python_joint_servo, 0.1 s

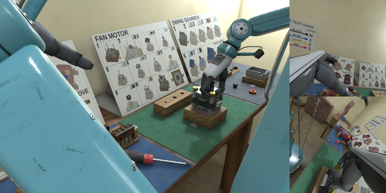R joints 54 55 -80 99 93 -44 -49, 396 -200 105, 0 -1 -100, 19 98 -1, 14, tips 17 27 107, 17 67 108, 6 44 74. L joints -2 23 50 129 82 -86 33, 357 351 373, 32 -80 -50, -95 -30 -13, 96, tips 15 12 123, 21 -106 124, 4 -106 125. Torso joints 476. Base. Camera 6 528 484, 62 -65 -43, -72 -69 2
right.servo_j([0.939, 0.962, -1.394, 1.721, 1.619, -0.773, -0.850])
right.gripper.move(0.014)
right.move_thumb(0.017, 0.027, 0.107)
right.move_index(0.017, 0.067, 0.108)
right.move_middle(0.006, 0.044, 0.074)
left.servo_j([-0.043, 0.405, 0.875, 2.254, 1.437, -1.500, 0.570])
left.gripper.move(0.096)
left.move_thumb(0.015, 0.012, 0.123)
left.move_index(0.021, -0.106, 0.124)
left.move_middle(0.004, -0.106, 0.125)
torso.move(0.476)
base.move(0.000, 0.000, 0.000)

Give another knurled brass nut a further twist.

right.servo_j([0.959, 0.898, -1.370, 1.611, 1.772, -0.935, -1.165])
right.move_thumb(0.017, 0.026, 0.107)
right.move_middle(0.006, 0.044, 0.073)
left.servo_j([-0.044, 0.404, 0.877, 2.256, 1.439, -1.501, 0.570])
